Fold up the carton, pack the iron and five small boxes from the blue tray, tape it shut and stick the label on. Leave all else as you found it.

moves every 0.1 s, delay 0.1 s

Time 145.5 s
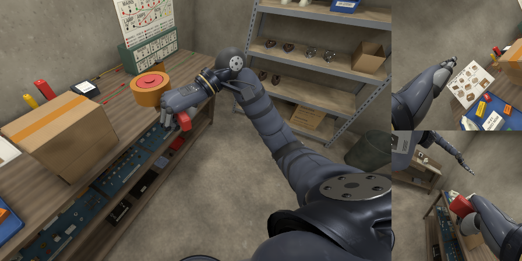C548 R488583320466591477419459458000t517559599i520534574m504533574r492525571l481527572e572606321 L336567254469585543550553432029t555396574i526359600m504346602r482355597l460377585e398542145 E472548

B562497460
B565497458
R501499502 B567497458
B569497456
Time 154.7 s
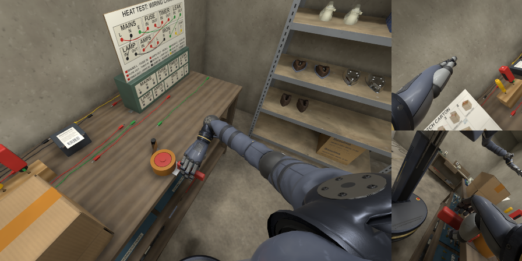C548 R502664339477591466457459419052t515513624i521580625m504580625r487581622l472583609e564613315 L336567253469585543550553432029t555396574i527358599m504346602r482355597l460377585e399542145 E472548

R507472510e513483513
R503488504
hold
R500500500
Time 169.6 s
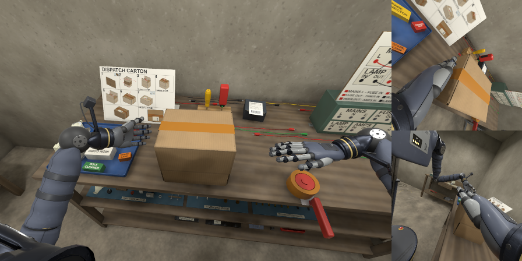C546 R577616316446580475416448516030t556604574i527644597m504653601r483645597l460623585e622597250 L467608352598517513520438425029t555396574i526358599m504346602r482355597l460377585e409624258 E516546

R489499511484514505500
R489498511484514505500
R489498511484515505500e502502494
R489498510484515504500
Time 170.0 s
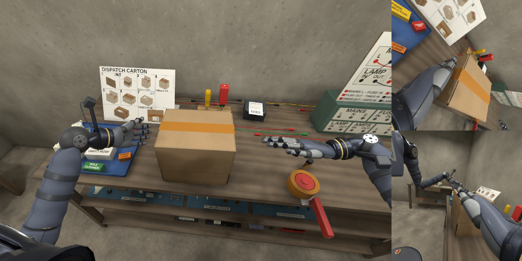C546 R570615322433567468428451550030t556604574i527644597m504653601r483645597l460623585e621599249 L467608352598517513520438425029t555396574i526358599m504346602r482355597l460377585e409624258 E516546

R489499510484514504500
R489498510485514505500
R489498510485515505500
R489499510484515505500
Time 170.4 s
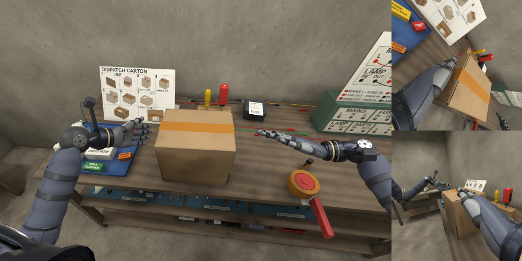C546 R566614326423556469443461572030t556604574i527644597m504653601r483645597l460623585e621600247 L467608352598517513520438425029t555396574i526358599m504346602r482355597l460377585e409624258 E516546

R488499509484514505500
R488499509484514504500
R489498510484514504500
R489498510484515505500
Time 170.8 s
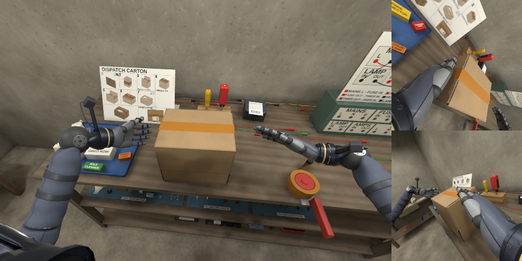C546 R559612331412541475465481592030t556604574i527644597m504653601r483645597l460623585e623601243 L467608352598517513520438425029t555396574i526358599m504346602r482355597l460377585e409624258 E516546

R488498509484515505500
R488498509484514504500e508491497
R489498509484514504500e509488499
R489498509484514505500e508487501
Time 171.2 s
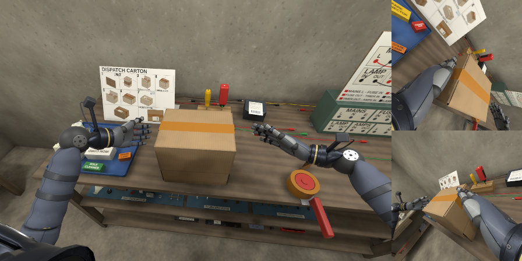C546 R555611335406531485485501599030t556604574i527644597m504653601r483645597l460623585e625599241 L467608352598517513520438425029t555396574i526358599m504346602r482355597l460377585e409624258 E516546

R488498509484515505500
R487498509484515505500
R488497509484514504500
R488497509483514504500
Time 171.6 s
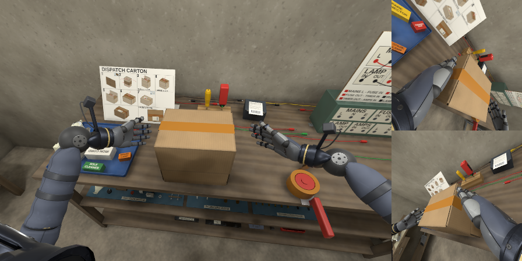C546 R549610340402522500506525597030t556604574i527644597m504653601r483645597l460623585e628592243 L467608352598517513520438424029t555396574i527358599m504346602r482355597l460377585e409624258 E516546

R488497509483514505500
R488497508484514505500e500486514
R487497508484514505500e494502511
R488498509484514504500e491509511
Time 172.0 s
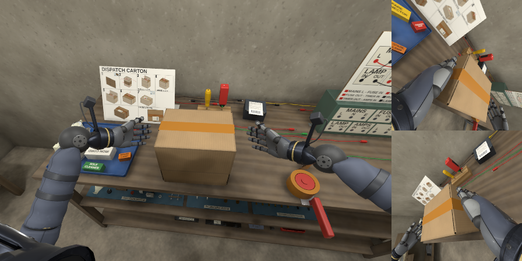C546 R544609344403518516522549584030t556604574i527644597m504653601r483645597l460623585e630583249 L467608352598517513520438425029t555396574i527358599m504346602r482355597l460377585e409624258 E516546

R493499506490509503500
R498499503497504501500
R501500501499501500500 L500500500
Li500499498
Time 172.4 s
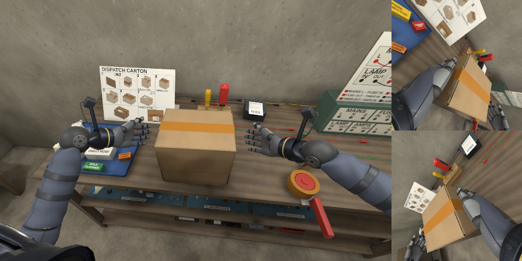C546 R541608347405517526531562572030t556604574i527644597m504653601r483645597l460623585e627585252 L467608352598517513520438425029t555396574i527358599m504346602r482355597l460377585e409624258 E516546

hold
R499501499501500500500 L500501499502500500500i500498497
R495511498510500499500 L504511496511500499500i500497497
R491522495521500499500 L509522493520500498500
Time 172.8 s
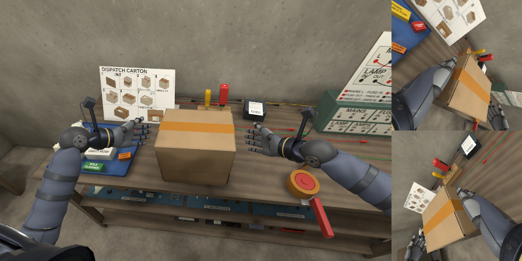C546 R540608347405517526531562572030t556604574i527644597m504653601r483645597l460623585e627586252 L467608352598516513520439424029t555396574i526359600m504346602r482355597l460377585e409625257 E516546

R488527492526500499500 L511526491525500498500i501497497
R488527492526500499500 L510527490526500498500i501498497
R488527493525500498500 L509527491525500498500
R488526494524500498500 L509526492524499498500
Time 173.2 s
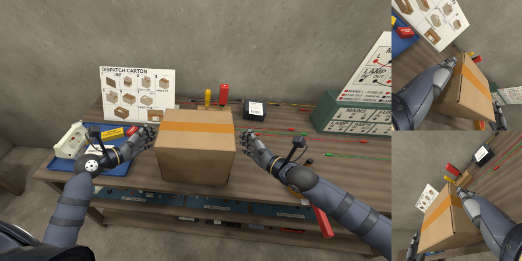C546 R536619345405508530531532589030t556604574i527644597m504653601r483645597l460623585e620603244 L471618349598508517518468407030t555396574i527356597m504346602r482355597l460377585e419630241 E516546

R487520496518500499500 L511520494518499499500i500499498e517503485
R485512498510501500500 L513512496510499500500i500499498e503500494
R485505500504501500500 L514505498505500500500i500499498e500500499
R485501500 L514501499
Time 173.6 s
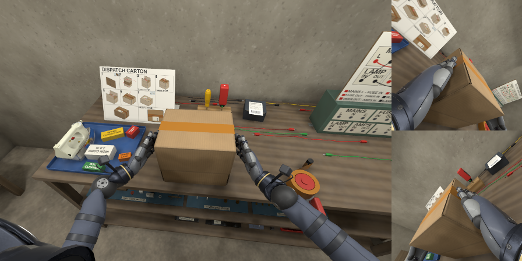C546 R529627343405502532532505595030t556604574i527644597m504653601r483645597l460623585e607619237 L477627346598501519519494402029t555396574i527358600m504346602r482355597l460377585e426632234 E516546

R490491502495500501500m500500501 L511492500495500501500m501503503
R494479501488500502500i499497503m501498502r500499502 L508480500488501501500m501504503r500501501e466490512
R496471501485499502500i500496504m501496505r500499502 L507472501485502501500i500499499m501503503r500501502e467490518
R496470502483498502500i500497503m501495506r500498503 L506470502482503501500m501502502
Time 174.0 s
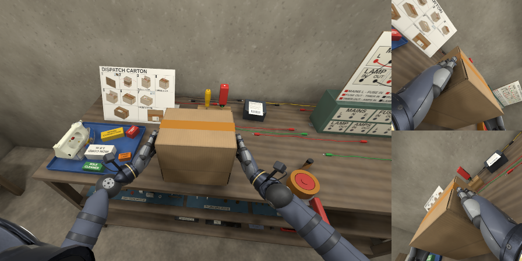C546 R527623344406504534534513593033t556604574i527646594m503657598r482647595l460623585e606619238 L480623347598503521521487403031t555396574i526356597m504345600r482355596l460377585e420630235 E516546

R497469505478497503500m501496505e525463533 L506469505477503501500i501500499
R499470507473497503500i500497503m501495506r500496504 L506470509473503502500i501501500
R499475509471498503500m501494507 L506475511471502502500i501500499r501504504
R498483510471497503500i501497503m501494508 L505482513471502501500i501503502m500504505
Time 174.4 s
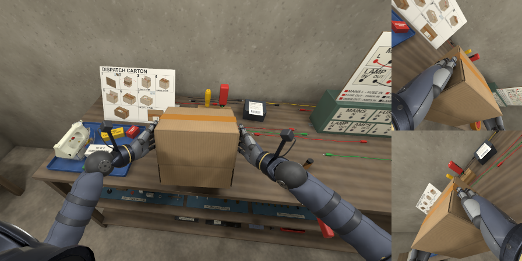C546 R528611346406512532534544583032t556604574i526645595m504656598r482647595l460623585e615607249 L481611349598512517521456413033t555396574i527354594m505343597r482353595l460377585e416629249 E516546

R497490511472497503500i501497503m501494507r500497504 L504490514472502501500i501502501m500505506r501504505
R497497513472497503500r500497504 L505497514472503501500
R498505514471497503500i500497504m501493507r500496504 L506505516471503501500i500503502m500506507
R498512516471498504500i500497504m501493507r500496504 L507513517471502501500i500503503
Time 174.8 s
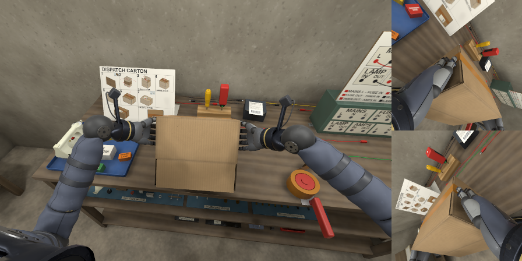C546 R529608352406522525533576556031t556604574i527643596m505655600r482646597l460623585e616594263 L482607355597521510523424439032t555396574i527355593m505343598r482353595l460377585e413623273 E516546

R497520517472498505500m500493507 L506521518471501501500i500503504m499507508r500504505
R496526517473498505500i500498502m500493507 L506527518472501500500i500503504r500504505
R496531516474499505500m500493508r499497504 L506531517475501500500i500503505m499507508r500504505
R496531514478499504500 L506532514478501500500m500507508
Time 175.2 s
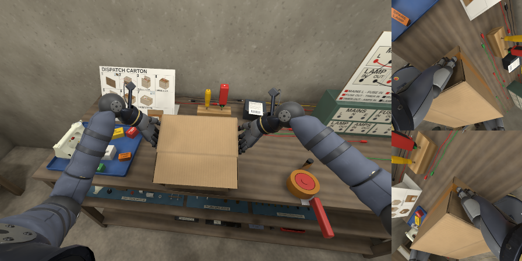C546 R530617359405527514530594519030t556604574i527643597m505654600r483645597l460623585e606589276 L483617362596527499526406477031t555396574i527356594m504344598r482353596l460377585e417617290 E516546

R495526510484499504500 L505527510483501499500i500503505m500508509r500504504
R497518505489499504500i499498503 L502519506489500498500r500505505
R505508501m501492509r499498503 L494509503494500498500i500504505m500508509r500504504
R511500496502500503500 L487501499501500497500m500508509r500505504
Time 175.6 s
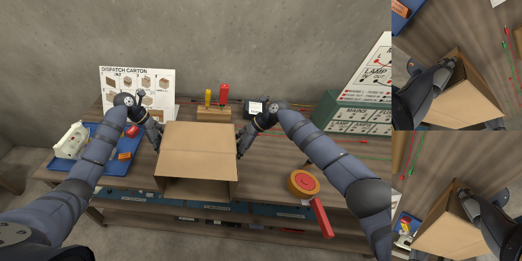C546 R531629363404528506528596494030t556604574i527643597m504654601r482644598l460623585e594588284 L483629367596528491528404501030t555396574i527357597m504346600r482355598l460377585e422614297 E516546

R513499490510501501500i500500499r500499500e526507481 L485499494510499497500i500501501r500502502
R512500486518501500500i500502498m500498501r501502497 L487500488518499498500i500498498r500498498
R508500482523500499500i500502497m499504495 L491501483523500498500i500497497m500496495r500496496
R503501481525500499500m499506493 L495501482526500497500m500494493
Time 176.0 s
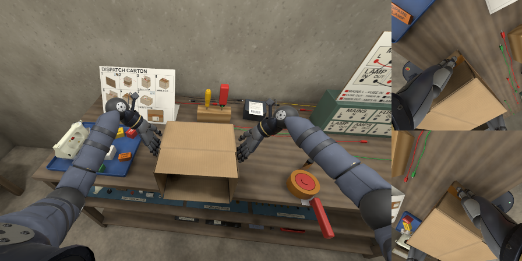C546 R536630360404526511527595512026t556604574i527643598m505647609r482643599l460623585e606594273 L477629364597526496525405484025t555396574i527358599m504353609r482358600l460377585e415619285 E516546

R501501482526500498500m499506494 L496501483526500497500m500494494r500498498
R501502482526500498500 L496502483525500498500m500497497
R501503483526500499500 L496503483525499498500
R501505483526500499500 L497505483526500497500
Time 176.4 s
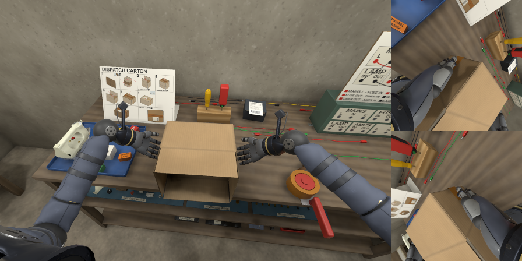C546 R537630353405523520530585544030t556604574i526643597m504653602r483645597l460623585e614599261 L476630358597523504522415452030t555396574i527357597m504347602r482355597l460377585e411623270 E516546

R500508485526500498500 L498509485526500497500
R499512488525500498500 L499513488526500497500
R498515490525500499500 L500515490526500497500
R498517490526500499500 L500517490525500497500
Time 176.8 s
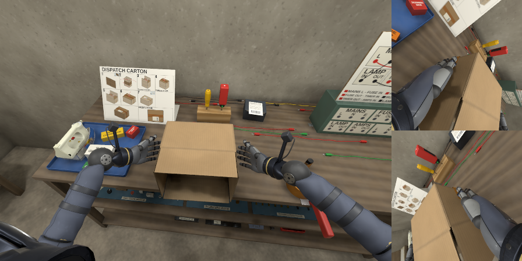C546 R537633347405516527532560574030t556604574i526643597m504654602r483645597l460623585e616607247 L475633352598516512519441422030t555396574i527357597m504347602r482355597l460377585e414628250 E516546

R498518490525500498500 L500517490525499498500e519506471
R499517491524501498500 L500517490525499498500e527508477
R499516491524501499500 L500517491524500498500e535510483
R499515492523500499500 L501516492523500498500e535509490
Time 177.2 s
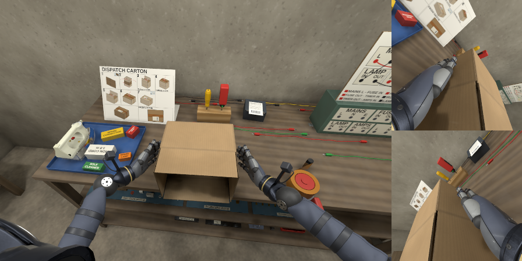C546 R536640343406508532533526591030t556604574i526643597m504654602r483645597l460623585e613613239 L475640348598507517518474405030t555396574i527357597m504347602r482355597l460377585e423631237 E516546

R499509495514500500500 L501509495515500499500e521505496
hold
R500500500501500500500
R500499500 L500500499500500500500
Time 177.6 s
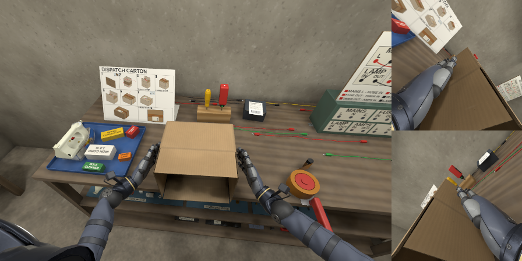C546 R536644340406501533533505594030t556604574i526643597m504654602r483645597l460623585e611615239 L475644345598501518518495402030t555396574i527357597m504347602r482355597l460377585e432633234 E516546

hold
hold
R495500500 L505499500e498500500
R490500501 L510499499e497499500
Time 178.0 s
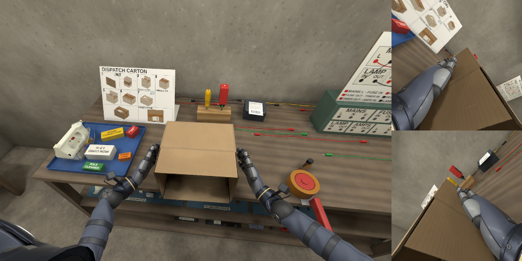C546 R535644340406502533533505594030t556604574i526643597m504654602r483645597l460623585e610616239 L475644345598501518518495402030t555396574i527357597m504347602r482355597l460377585e432633234 E516546

R488500501 L512500499e500500499
R488500501 L512500499
R488500501 L512500499
R489498501498500500500 L512498499499500500500
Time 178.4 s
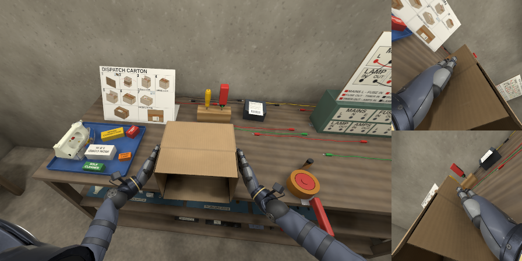C546 R531644341406501533533505594030t556604574i526643597m504654602r483645597l460623585e608618239 L480644345598501518518495402030t555396574i527357597m504347602r482355597l460377585e433633234 E516546

R492490501493500501500i500499501 L508490500493501501500
R495480501488500502500i500499502 L506481501487502501500
R496475501485499502500i501499502m500496504r500498503 L504476502485502501500i500502502e445482516
R496475502484498502500m501496505r500497503e497502497 L505475502484502501500m500504505r500502503e449481522
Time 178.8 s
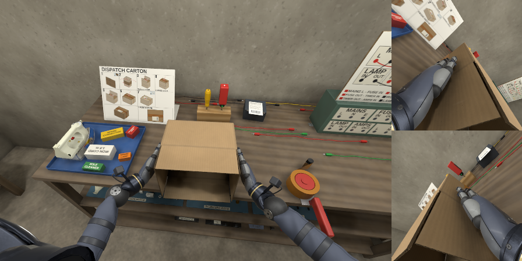C546 R529640342406504535535515593032t556604574i526645595m504656598r482647595l460623585e605621235 L482640345598504519519485403032t555396574i527355595m504344598r482354596l460377585e425631234 E516546

R497477504483498502500i501498503m501495506r500497504 L506477503483503501500r501503503e470488522
R498478504482498502500m501496505r500497503 L506479505482503501500i500503503m501505506r501502503e491498520
R498478506480498503500i501498502m501494507r500496504 L506479507479502501500m501506507r501501502e499502525
R498479509476498503500i501498502m501493508 L507479509476502501500i501503503m501506508r501503503
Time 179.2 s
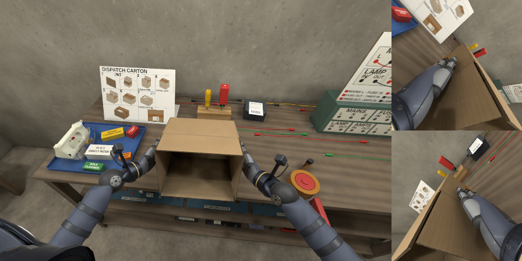C546 R530631343406511533535539585032t556604574i527645595m504656599r482647596l460623585e603623234 L483631347598511516519461410032t555396574i526355595m504344598r482354596l460377585e412626242 E516546

R497482511474498503500i501498502r500496505 L506482511474502501500m501507508
R497486512473498504500i501497503m500493508 L506487514473502501500i501503504r500503503
R497492514473497505500m500492508 L506493515473503501500i500503504m500507507
R497497515473497505500i500497503m500492509r500496505 L507498515473503501500r500501501
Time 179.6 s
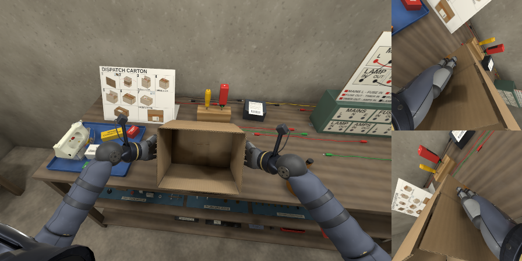C546 R532625348406520529534570563031t556604574i527644596m505655600r482646596l460623585e604617248 L484624352597519512522431432030t555396574i527357597m505346601r483355598l460377585e411626260 E516546

R497502515473498505500i500497503r500496505 L508503515473502501500i500502502m500506507r500501500
R496507516474498505500m500492509r500496504 L508508516473502500500r500501500
R496513517474498505500i500497503r500497503 L507514517473502499500i500501501m500506507r500501499
R496519518473498505500 L507519518473502499500m500506506r500500498
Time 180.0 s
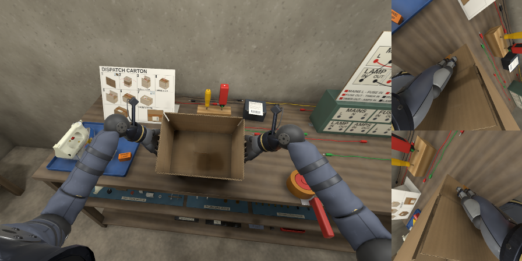C546 R533627355405527518531592525030t556604574i527643597m505654601r482645597l460623585e598607268 L485627360596527500526408469030t555396574i527357597m505346601r483356599l460377585e415619285 E516546

R495521516477499505500i500498503r500496504 L507520515476502499500r500499497
R495520513482499505500m499492509 L507519512481501499500m500506506r499499496
R500513506488499505500 L501513507488500498500m500507507r499498495
R508504501m500492508 L492504503495500497500m500508508r499498495
